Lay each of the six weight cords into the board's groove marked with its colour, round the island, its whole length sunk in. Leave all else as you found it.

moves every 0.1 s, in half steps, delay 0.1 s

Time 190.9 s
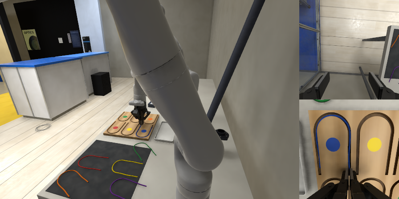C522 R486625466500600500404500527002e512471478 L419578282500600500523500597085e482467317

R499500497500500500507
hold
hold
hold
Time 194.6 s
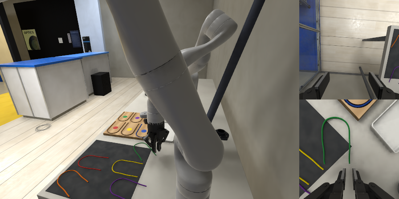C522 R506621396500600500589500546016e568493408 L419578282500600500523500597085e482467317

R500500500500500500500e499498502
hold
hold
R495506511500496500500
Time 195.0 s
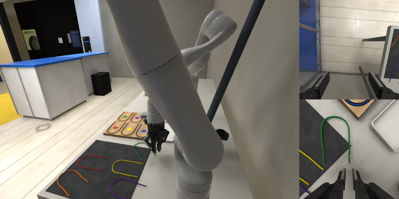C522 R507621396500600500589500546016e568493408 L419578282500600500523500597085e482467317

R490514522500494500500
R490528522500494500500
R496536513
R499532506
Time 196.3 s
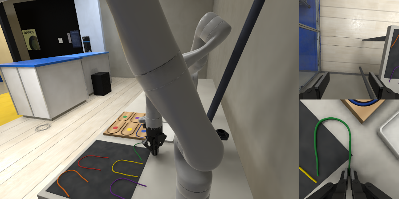C522 R505629400500600500587500549006e562495406 L419578282500600500523500597085e482467317

hold
hold
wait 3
R500492500
R500476500
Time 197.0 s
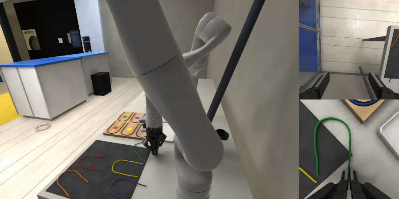C522 R505629400500600500587500549003e562495406 L419578282500600500523500597085e482467317

R501438498498498499500
R501404498499496497500e526450543
R498380499492492494500e516436563
R498372499487486489500e495428580
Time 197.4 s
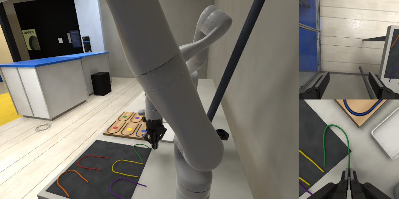C522 R505616400500600498586501551002e565487413 L419578282500600500523500597085e482467317

R489368495482480487500e471430588
R484366492482472482500e453442584
R479370488483466481500e431452582
R473376483485464481500e419466576
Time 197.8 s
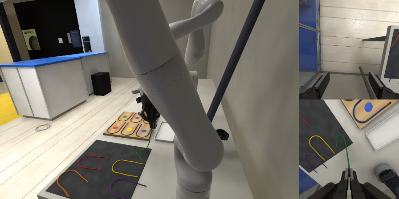C522 R503587399510599487577501563002e561472431 L419578282500600500523500597085e482467317

R468396483489462486500e422486547
R467420486494460490500
R467454495496460494500
R463476511497462496500
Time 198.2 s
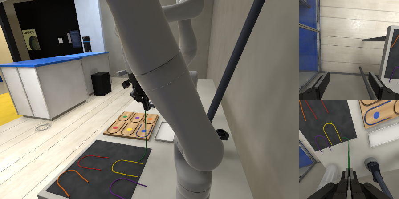C522 R497564395524596484556500583002e546468442 L419578282500600500523500597085e482467317

R463480531499462497500
R464470547499460497500
R463464567500460500500
R461464581500462500500
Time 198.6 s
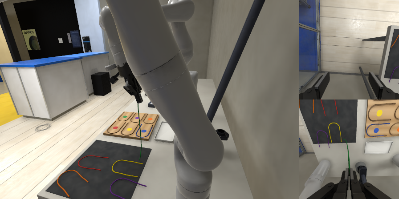C522 R489558402529595491529500596002e537471441 L419578282500600500523500597085e482467317

R455466594501462498500e458496542
R450474605501462498500e446494561
R446484612500462500500e446492576
R443494614500462500500e448494579
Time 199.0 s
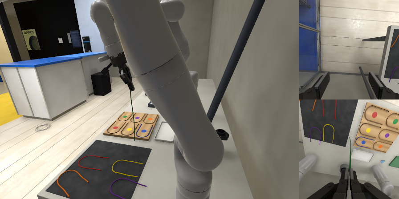C522 R479551422531595500499500600002e528470450 L419578282500600500523500597085e482467317

R443498614502462501500e449500578
R444500615502462501500e453504579
R447500610500464500500e460506574
R450500600500466500500e468508553
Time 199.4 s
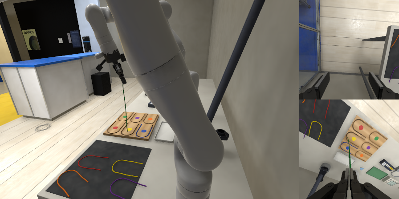C522 R467550448530595509470500595002e517470468 L419578282500600500523500597085e482467317

R453500593502466501500
R456502587502466501500
R459506585502466501500
R464512580502464501500
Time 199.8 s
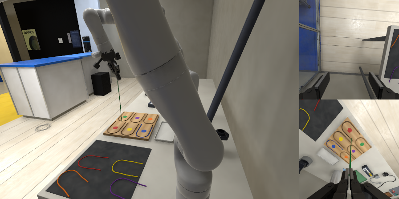C522 R456550469526595516446501584002e511472478 L419578282500600500523500597085e482467317

R468520576502462501500
R476528573500460500500
R483528572500462500500
R491520573501462503500
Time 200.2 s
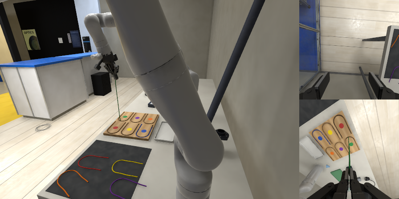C522 R449554486521595523424501565002e509472484 L419578282500600500523500597085e482467317

R498512572501462503500
R503504572499464502500
R506502570500470500500
R508498566500476500500
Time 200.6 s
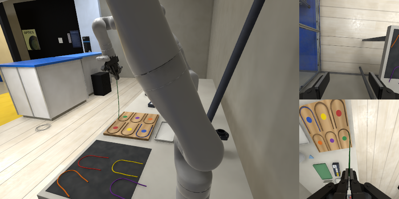C522 R449558502513595528409500541002e515468491 L419578282500600500523500597085e482467317

R512498563500484500500
R513498555499492502500
R514498545500496500500
R512494530
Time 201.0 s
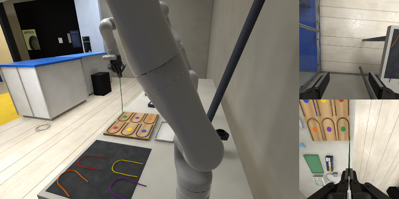C522 R451558516509595529404500529002e521466496 L419578282500600500523500597085e482467317

R511494519502500501500
R506492510
R503496504
hold
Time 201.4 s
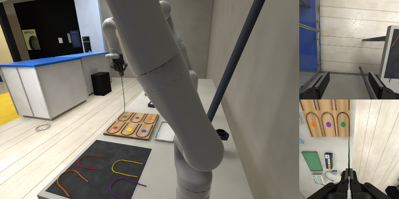C522 R453556521508595530404500528002e524464497 L419578282500600500523500597085e482467317

hold
R500500500
hold
hold
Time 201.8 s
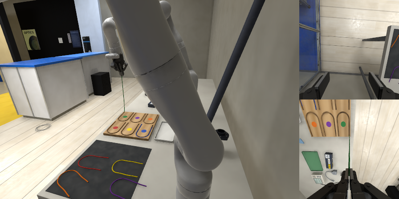C522 R453556521508595530404500528002e524464497 L419578282500600500523500597085e482467317

hold
hold
hold
hold
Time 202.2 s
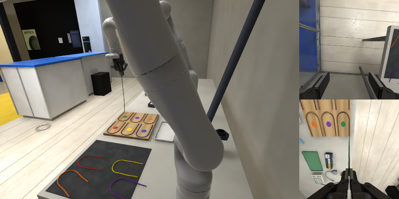C522 R453556521508595530404500528002e524464497 L419578282500600500523500597085e482467317

hold
hold
hold
hold
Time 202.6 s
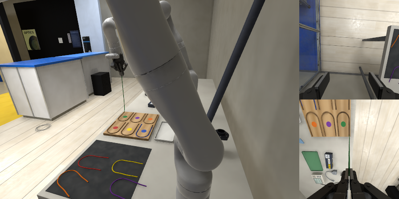C522 R453556521508595530404500528002e524465497 L419578282500600500523500597085e482467317

hold
R496498489
R494498480
R492500472
R490504471
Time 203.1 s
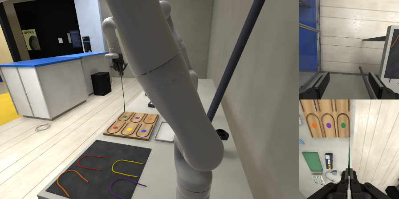C522 R453556519508595530404500528002e523465496 L419578282500600500523500597085e482467317

R490510466
R491520464
R491532463498500499500
R490542460
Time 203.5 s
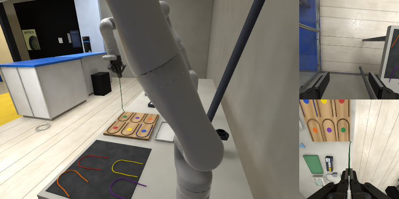C522 R451558512508595530404500528002e521466494 L419578282500600500523500597085e482467317

R486548455497500501500
R483552447495498502500
R486558447492500503500
R487558445491500505500
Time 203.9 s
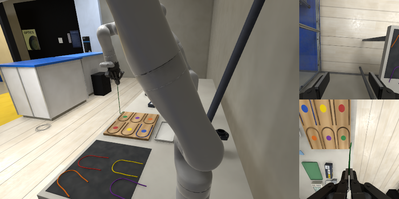C522 R448569502509596528404501528002e515469492 L419578282500600500523500597085e482467317

R491556445491500505500
R500556445489500504500
R517556451488500503500
R533558458488498503500
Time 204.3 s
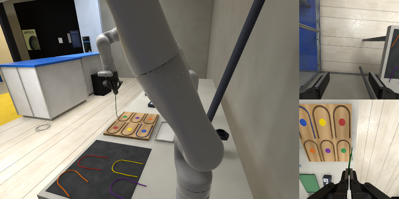C522 R446582490506598521404500528002e510471490 L419578282500600500523500597085e482467317

R549556472488498506500
R556554489487500505500
R557556510487500505500
R552556530487500505500
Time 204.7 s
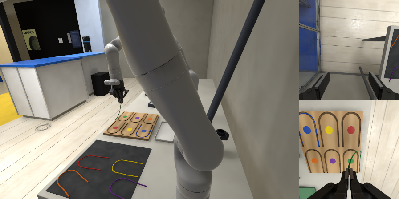C522 R454593483504599514404500527002e514469491 L419578282500600500523500597085e482467317

R541556544488500503500
R526554552489500504500
R517556557492500503500
R515556556493500501500
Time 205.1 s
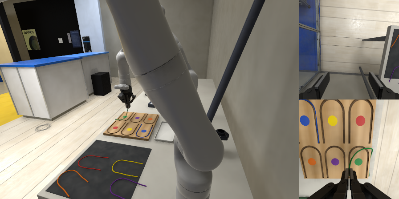C522 R464607492501600504404500527002e515469499 L419578282500600500523500597085e482467317

R514554553495500502500
R514550549
R512542539
R508532528500500500500
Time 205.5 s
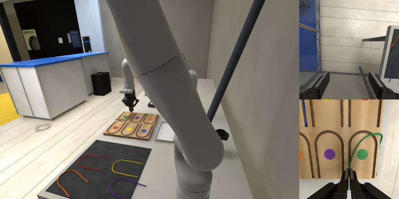C522 R467619503500600500404500527002e510474509 L419578282500600500523500597085e482467317

R504522520
R502512514
hold
hold
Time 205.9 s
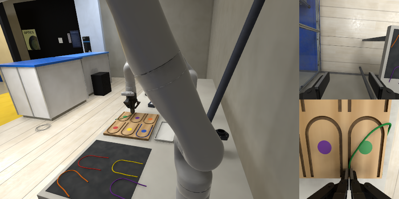C522 R469625508500600500404500527002e508476513 L419578282500600500523500597085e482467317

R500500500
hold
R500498500
R500490500
R498474499
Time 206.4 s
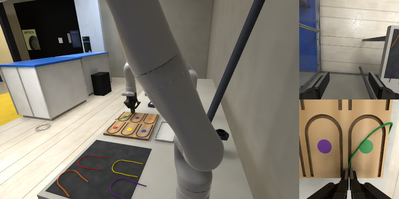C522 R469625508500600500404500527002e508476512 L419578282500600500523500597085e482467317

R500440500503502499500
R500406500506502496500
R496382498513500495500e570452447
R499376497519500493500e564456422
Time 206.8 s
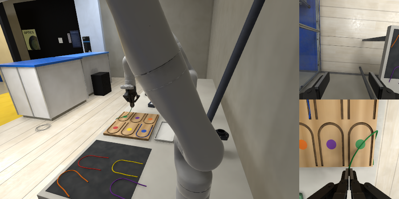C522 R469609508501600504404500528002e517470509 L419578282500600500523500597085e482467317

R499374497523500493500e554466415
R500378496525500490500e544476422
R500376496525500490500e536484440
R499378497521500493500
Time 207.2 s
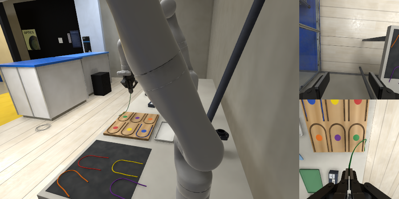C522 R469581507505598520404499527002e530462493 L419578282500600500523500597085e482467317

R497400496516500494500
R495434496509500495500
R490464493
R484476488
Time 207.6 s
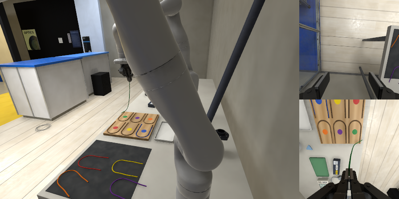C522 R468562507508595529404500527002e536460488 L419578282500600500523500597085e482467317

R478476481
R473470478503500499500
R468464474
R462462468
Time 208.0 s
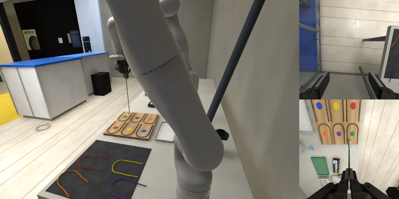C522 R464557503508595530404500527002e533461487 L419578282500600500523500597085e482467317

R457468464
R456480463
R460494467
R465508472
